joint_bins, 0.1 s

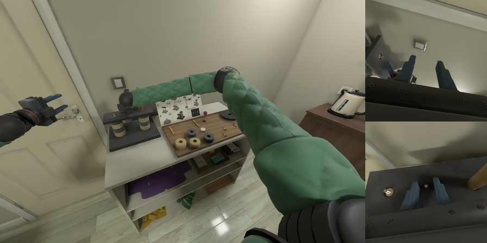R joints 100 24 -107 94 -131 57 78, 957 39 1054, 73 13 -67, 18 -98 0, 32. L joints 61 67 -57 120 15 -25 -25, 840 297 1220, 90 -43 0, 0 0 100, 44. Torso joints 691. Base. Head -22 34. Camera 146 -29 1468, 76 -31 -57, -38 -93 1

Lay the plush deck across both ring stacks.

130 129 127 131 129 129 129 75 129 128 128 128 129 128 128 101 127 128 128 128 128 128
